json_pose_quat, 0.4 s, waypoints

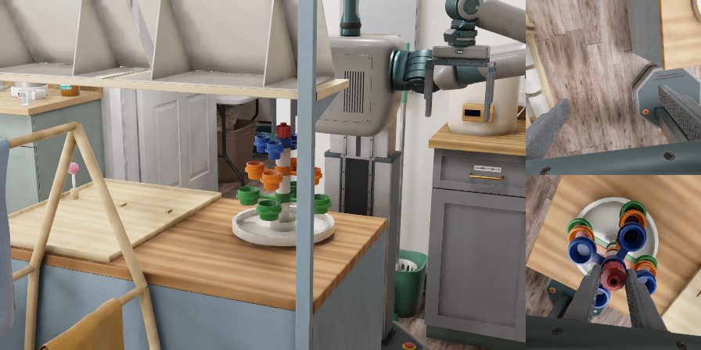R 602 15 269, -1 0 -100, 37 -93 -1, 35. L 427 401 303, 0 0 -100, 0 -100 0, 128. Base. Camera 2226 708 618, -88 -41 -26, -42 91 0
{"right": {"position": [0.602, 0.015, 0.269], "rotation": [0.002, -0.982, -0.191, 0.005], "gripper": 0.035}, "left": {"position": [0.427, 0.401, 0.303], "rotation": [0.000, 1.000, 0.001, -0.001], "gripper": 0.128}, "base": [0.000, 0.000, 0.000]}

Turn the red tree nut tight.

{"right": {"position": [0.602, 0.015, 0.268], "rotation": [-0.001, -0.953, 0.303, 0.004], "gripper": 0.001}}
